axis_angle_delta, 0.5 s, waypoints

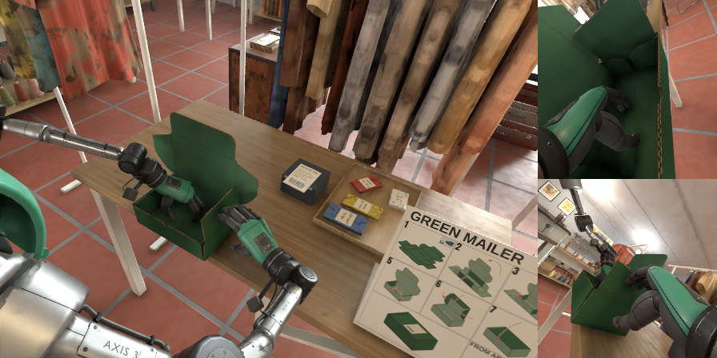R 430 -240 95, 23 81 -54, 15 51 84, 72, tips 15 5 125, 20 91 125, 4 92 125, -13 93 122, -28 96 107. L 456 -62 17, 0 0 -100, -50 86 0, 53, tips 15 -13 124, 23 -81 125, 6 -81 125, -9 -41 65, -22 -39 58. Base. Camera 26 -529 714, 68 32 -66, 49 -87 7

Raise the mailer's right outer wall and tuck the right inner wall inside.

right position: 0.8 2.0 0.0; rotation: -0.73 0.43 0.53 2.7; gripper: 4.4; thumb: 0.1 2.0 -0.1; index: 0.0 -1.3 0.0; middle: 0.0 -0.9 0.0; ring: 0.0 -0.6 0.0; little: 0.0 -0.8 0.3
left position: -0.2 0.3 -1.4; rotation: 0.23 0.94 -0.26 0.3; gripper: 5.5; thumb: 0.0 0.0 0.1; index: 0.1 0.0 0.1; middle: 0.0 -0.1 0.0; ring: 0.0 0.0 -0.1; little: 0.0 0.0 -0.1
base: 0.0 0.0 0.0
